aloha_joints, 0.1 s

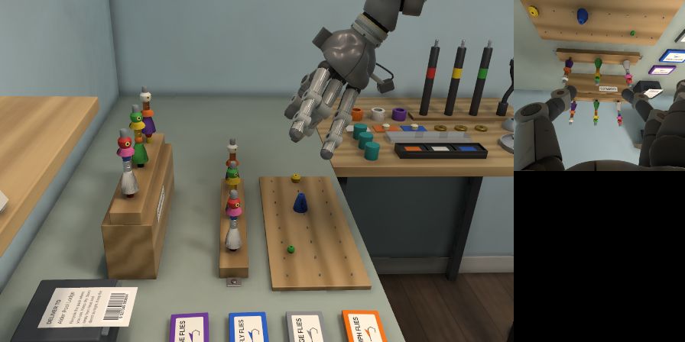R joints -75 30 -93 137 71 54 159, 544 14 220, 53 20 -82, -35 94 0, 80, tips 0 -52 176, 30 125 157, 0 50 178, -30 123 158. Torso joints 734. Camera 370 827 538, 26 -85 -45, -95 -30 2
[-1.307, 0.521, -1.625, 2.394, 1.238, 0.944, 2.770, 0.52, 0.000, -0.052, 0.176, 0.030, 0.125, 0.157, 0.000, 0.050, 0.178, -0.030, 0.123, 0.158, 0.734]

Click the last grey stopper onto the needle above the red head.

done
